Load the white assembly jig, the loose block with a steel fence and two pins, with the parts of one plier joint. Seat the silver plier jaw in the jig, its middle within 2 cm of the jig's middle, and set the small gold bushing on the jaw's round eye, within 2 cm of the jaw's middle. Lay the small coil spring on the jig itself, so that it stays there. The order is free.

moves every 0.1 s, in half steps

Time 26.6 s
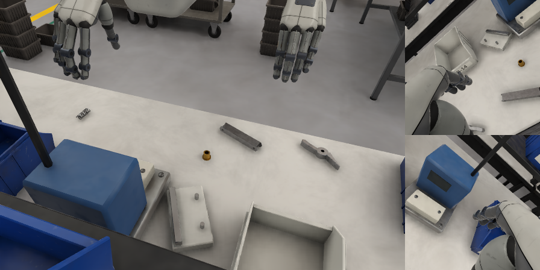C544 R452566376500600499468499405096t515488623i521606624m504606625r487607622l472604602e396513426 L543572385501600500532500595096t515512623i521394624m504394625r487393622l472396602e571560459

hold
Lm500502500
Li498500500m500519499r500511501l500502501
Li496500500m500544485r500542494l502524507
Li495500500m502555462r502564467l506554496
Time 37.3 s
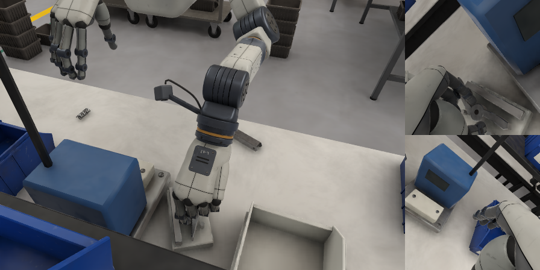C544 R449566376501600499468499405096t515488623i521606624m504606625r487607622l472604602e395513426 L496609321500600500538500592017t515475624i515431626m507455563r490457556l478458550e531566405

R439504496 L497458542498502504500t500515500i499486500m500501506r500502504l500501503
R421504495 L493470583501502504500r500504505l501502506
R407506493 L492486609504502505500i500492500m500500506r500502506l500501504
R399506489 L491498617504502505500m500500506r500501503
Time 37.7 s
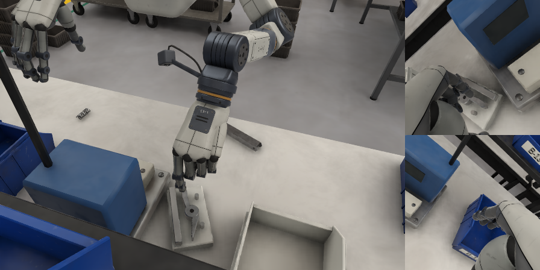C544 R431567374500600499468499405096t515488623i521606624m504606625r487607622l472604602e383515434 L495603340497600499539502592037t515489624i515417626m507457570r490460562l478460556e542570414

R395506487503500500500 L492502622504502505500r500500502l500500502
R399506489 L489502621506500505500r500500502
R408506492 L478504620506502505500
R425506494 L464504615505502506500r500500502l500500502
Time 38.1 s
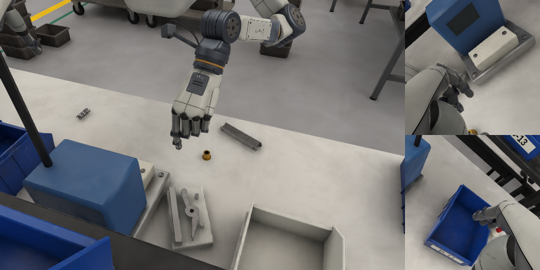C544 R412568373500600500468500405096t515488623i521606624m504606625r487607622l472604602e371517445 L492603363494600501540501592038t515489624i515417626m507457574r490460564l478460557e553573429

R445504494 L444504608505502506500r500500502
R464502495 L426504594505502506500
L407506573505502506500l501501501
R496500498 L395504554506502505500
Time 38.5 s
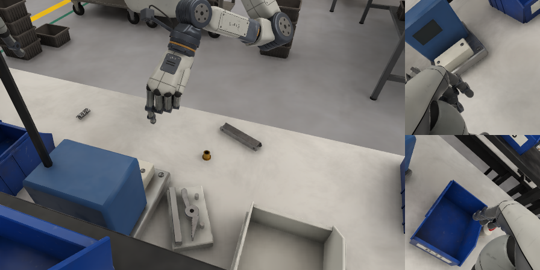C544 R403569372500600500468500405096t515488623i521606624m504606625r487607622l472604602e368518449 L477603384488599504541501591038t515490624i515417626m507457574r490460566l478460559e548580435

L386502539505502506500
L382502527504502505500
L377500520504502505500
L380502518502502506500
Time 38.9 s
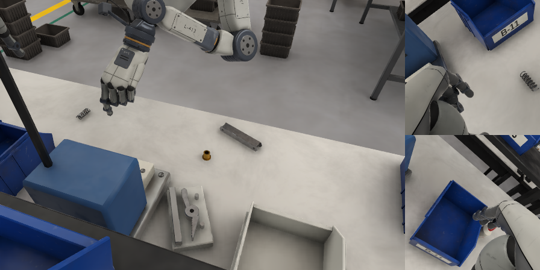C544 R403569372500600500468500405096t515488623i521606624m504606625r487607622l472604602e368518449 L447603391484598508542499591038t515489624i515417626m507457574r490460566l479461560e525587431

L392506517502502506500e418502482
L410512513501500504500e447488467
L439520506e474486469
L468524501500500503500e490494487
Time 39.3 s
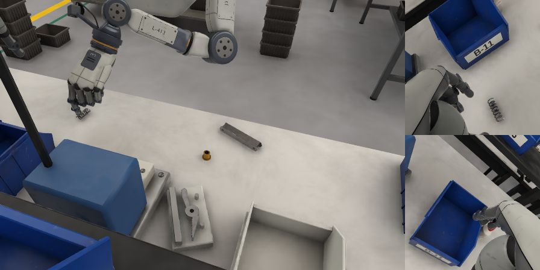C544 R403569372500600500468500405096t515488623i521606624m504606625r487607622l472604602e368518449 L430606394482598509542500591038t515489624i515417626m507457574r490460566l479461560e512586425

L487516502e499500498
hold
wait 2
L502500499
hold
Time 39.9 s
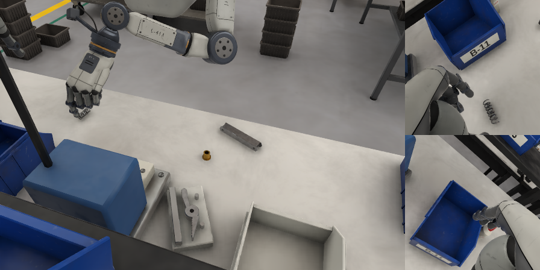C544 R403569372500600500468500405096t515488623i521606624m504606625r487607622l472604602e368518449 L429608394481598509542500591038t515489624i515417626m507457574r490460566l479461560e511586425

L494506499
L486520501500498500500
L480528500500496500500t500497500i500502500
L480530500t501490500i501509500m500500499r500499499l500500499
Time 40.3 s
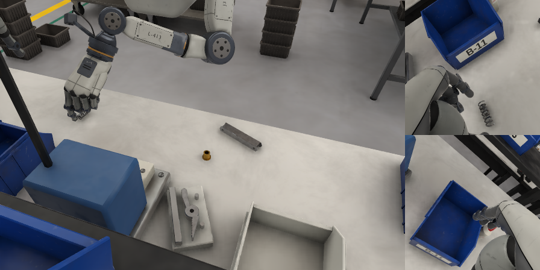C544 R403569372500600500468500405096t515488623i521606624m504606625r487607622l472604602e368518449 L426611394481598509541500591037t515489624i515417626m507457574r490460566l479461560e509587426

L488528501500498500500t500496500i500503500m499500500r500499500l501500500
L496520501t500489499i501511499m500500498r500499498l500500498
L500514500t500504500i500497500m500500501r500500501l500500501
L501518502i500495500
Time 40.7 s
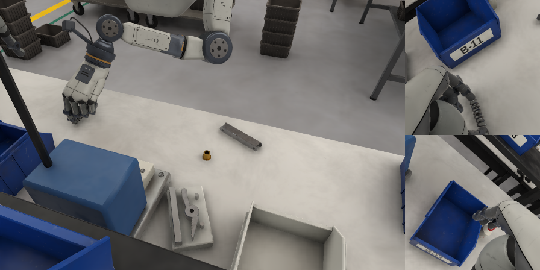C544 R403569372500600500468500405096t515488623i521606624m504606625r487607622l472604602e368518449 L424614394480598508540501592026t515482624i515425625m506457573r490459565l479461558e509587427

L503520500t500506501i500493500l500500501
L503520500t500507501i500493500
Lt500507501i500494500
Lt500508501
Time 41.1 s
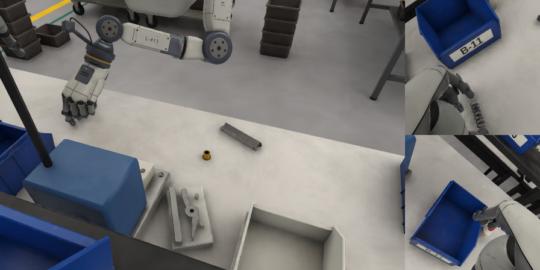C544 R403569372500600500468500405096t515488623i521606624m504606625r487607622l472604602e368518449 L424615394480598508540501592031t515483624i515419625m506457574r490460566l479461560e508587427

hold
L504514505t500497501i500504501
L502504506i500505500
L502500506t500496500
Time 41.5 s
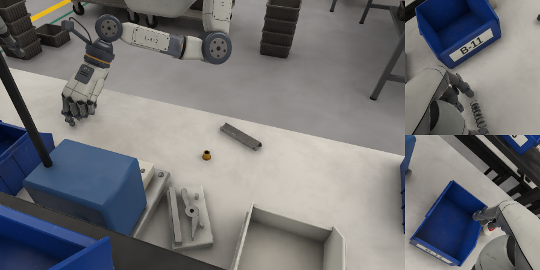C544 R403569372500600500468500405096t515488623i521606624m504606625r487607622l472604602e368518449 L424614394481598509540500592030t515482625i515418626m506457574r490460566l479461560e508587427

L501500504t500496500
Lt500496500i500505500
hold
Lt500496500i500504500
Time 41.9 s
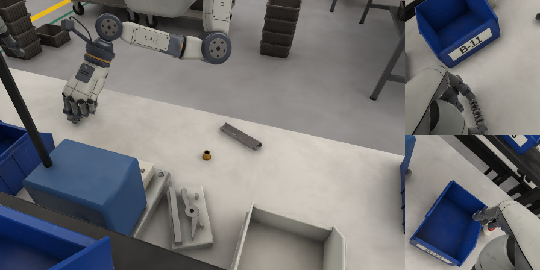C544 R403569372500600500468500405096t515488623i521606624m504606625r487607622l472604602e368518449 L424614395481598509540500592024t515479625i515424625m506457574r490460566l479461560e508587427

Lt500497499i500502500
Lt501492498i501506499m500500498r500500498l500500498
Lt501488497i501511498m500500497r500500497l501500497
Lt501489498m500500497
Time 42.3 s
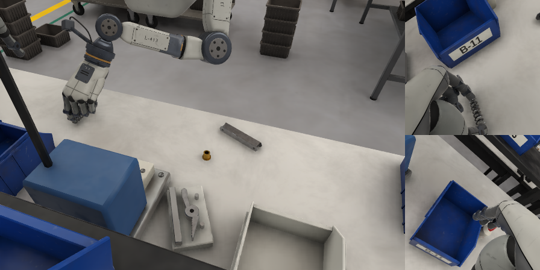C544 R403569372500600500468500405096t515488623i521606624m504606625r487607622l472604602e368518449 L424614395481598509540500592021t515477624i515425625m506457572r490460564l479461557e508587427

Li501512498m500500497r500500497l501499497
Lm500500497r500500497
L500486500m500500497l500500498
L500466500i501511498m500500497r500500497l500500498
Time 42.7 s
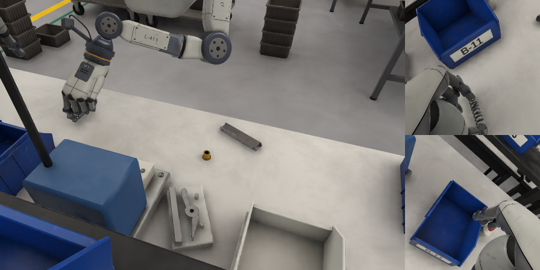C544 R403569372500600500468500405096t515488623i521606624m504606625r487607622l472604602e368518449 L425612395481598508540500592022t515477624i515425625m506456568r491460561l479460555e508587427

L514450492500496500500
L540446483500488500500m500500497r500500497l500499498e516488475
L565456473500474500500e531490479
L582476466500458500500m500500497r499499498l500499498
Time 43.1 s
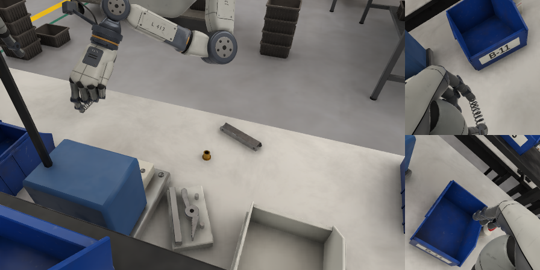C544 R403569372500600500468500405096t515488623i521606624m504606625r487607622l472604602e368518449 L433603391480598506530500595022t515477624i515425625m506456565r491460558l479460553e511585423

L595490460500448500500
L603496454502446499500
L609500445502444499500t500489498m500499499r500499499l500499499
L609500438499444498500
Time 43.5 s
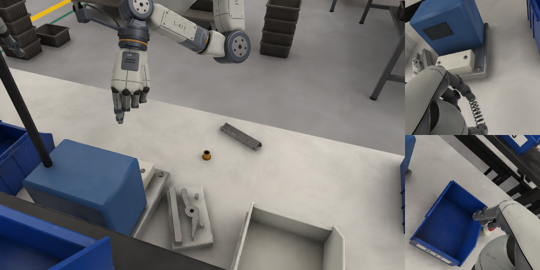C544 R403569372500600500468500405096t515488623i521606624m504606625r487607622l472604602e368518449 L458601378479598497485499599022t515477624i515425625m506456563r490459557l478458551e520586426

L602498433499444498500e529492495
L596498425500444500500t501489498r500498499e519488486
L592498416499444498500
L584498412499444498500
